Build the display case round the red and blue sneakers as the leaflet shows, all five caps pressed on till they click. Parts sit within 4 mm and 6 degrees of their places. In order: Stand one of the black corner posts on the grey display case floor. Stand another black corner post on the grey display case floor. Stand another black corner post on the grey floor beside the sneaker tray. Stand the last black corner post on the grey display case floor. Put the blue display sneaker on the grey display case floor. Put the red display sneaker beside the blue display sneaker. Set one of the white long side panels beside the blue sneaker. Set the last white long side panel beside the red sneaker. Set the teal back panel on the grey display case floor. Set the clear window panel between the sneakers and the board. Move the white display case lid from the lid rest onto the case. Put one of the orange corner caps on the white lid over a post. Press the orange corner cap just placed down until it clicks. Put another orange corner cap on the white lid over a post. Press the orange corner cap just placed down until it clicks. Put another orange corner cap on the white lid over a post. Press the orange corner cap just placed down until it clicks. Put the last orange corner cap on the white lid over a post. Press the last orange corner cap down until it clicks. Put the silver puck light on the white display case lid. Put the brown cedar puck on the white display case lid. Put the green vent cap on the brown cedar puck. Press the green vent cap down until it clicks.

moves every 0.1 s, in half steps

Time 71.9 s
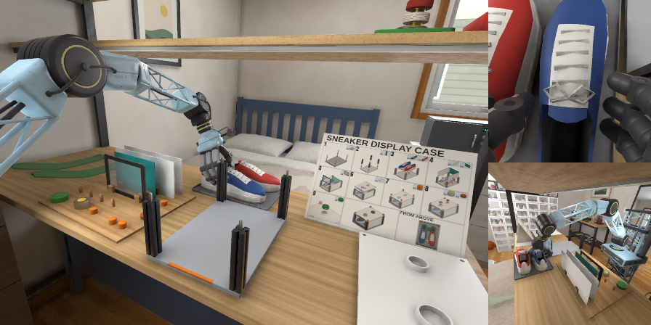C518 R487579476545588484458505409077t500449676i530549678m500549678r470549678e408493385

hold
Rt500505500i500495500m500495500r500495500
Rt500499500i500495500m500500501r500495500
Rt500499500i500495500r500500501
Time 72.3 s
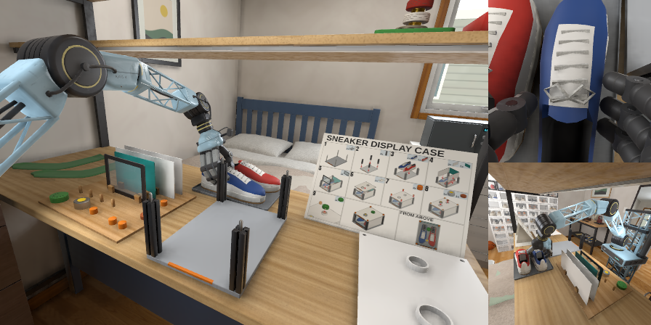C518 R487579476545588484458505409071t500451676i530544678m500546678r470544678e408493385

Ri500495500r500501500
Ri500495500m500500499
Ri500495500
Ri500495500
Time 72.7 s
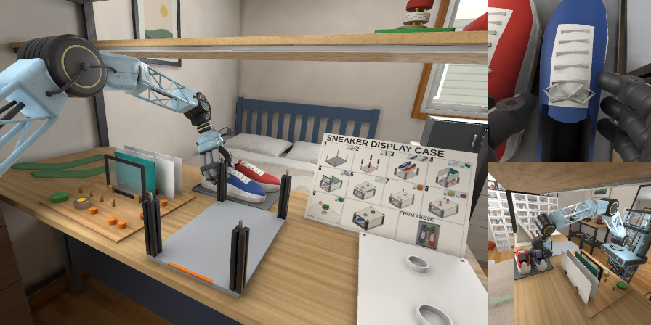C518 R487579476545588484458505409073t500450676i530538678m500546678r470545678e408493385

Rt500505500i500498500m500497500r500498500
Rt500515498i500494498m500493499r500493499
Rt500523496i500490498m500488499r500488499
Rt500524495i500488497m500488498r500488498
R498496499t500525495i500486497m500486498r500486498
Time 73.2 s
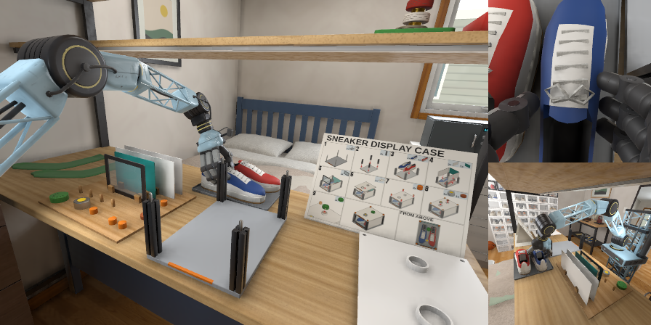C518 R487579476545588483458504409066t500454675i530537678m500543678r470543678e408493385

R498476499500502500500i500486497m500486498
R494450501500502497500i500486497
R483422507496508488500r500487498
R468410514493514478500
